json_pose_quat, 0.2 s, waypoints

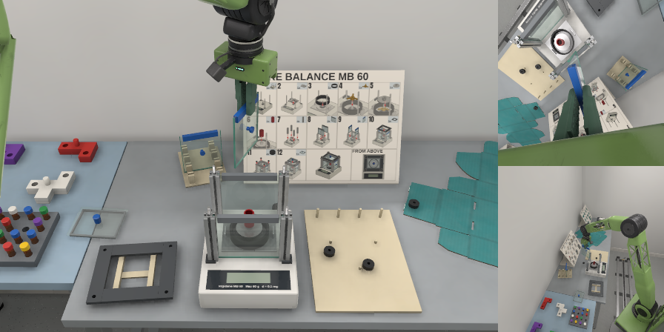R 772 -14 317, 0 1 -100, -13 99 1, 9. Base. Camera 141 -451 814, 64 44 -64, 56 -83 -1
{"arm": {"position": [0.772, -0.014, 0.317], "rotation": [0.001, -0.067, 0.998, 0.005], "gripper": 0.009}, "base": [0.000, 0.000, 0.000]}

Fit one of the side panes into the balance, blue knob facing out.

{"arm": {"position": [0.755, -0.063, 0.332], "rotation": [0.003, -0.141, 0.990, 0.002], "gripper": 0.000}}
